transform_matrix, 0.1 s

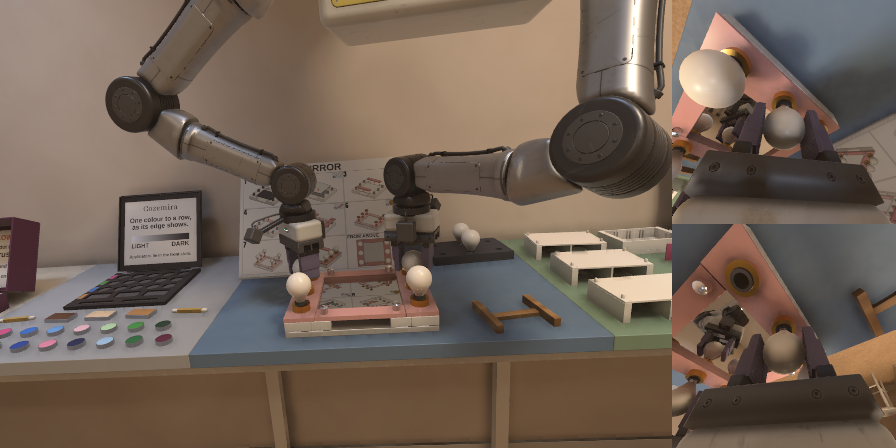R 97 47 88, 0 -1 -100, -23 -97 1, 44. L 60 259 88, 0 0 -100, 74 68 0, 44. Base. Camera -656 9 361, 94 23 -24, 22 -97 -8
right matrix: 0.973 -0.229 0.002 0.097 -0.229 -0.973 -0.006 0.047 0.003 0.005 -1.000 0.088; gripper: 0.044
left matrix: -0.675 0.737 0.001 0.060 0.737 0.675 -0.003 0.259 -0.003 -0.001 -1.000 0.088; gripper: 0.044
base: 0.000 0.000 0.000

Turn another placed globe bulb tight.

right matrix: 0.817 -0.577 -0.001 0.096 -0.577 -0.817 -0.006 0.046 0.003 0.005 -1.000 0.087; gripper: 0.054
left matrix: -0.350 0.937 0.000 0.060 0.937 0.350 -0.003 0.258 -0.003 -0.001 -1.000 0.088; gripper: 0.054
